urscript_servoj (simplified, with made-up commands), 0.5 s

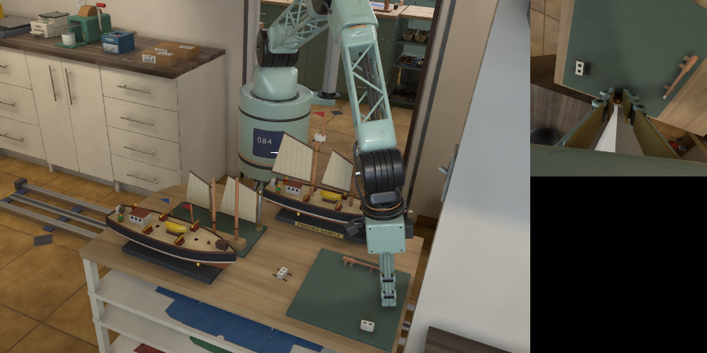R joints -21 59 77 17 41 98, 908 411 841, 0 21 -98, -100 -1 0, 20. Torso joints 157. Base. Camera 1814 217 1635, -87 -12 -49, -16 99 4
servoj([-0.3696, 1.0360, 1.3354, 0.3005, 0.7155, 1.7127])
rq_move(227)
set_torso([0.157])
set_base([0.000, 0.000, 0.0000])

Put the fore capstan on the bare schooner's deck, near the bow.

servoj([-0.3623, 0.9923, 1.3426, 0.2910, 0.7518, 1.7157])
rq_move(255)
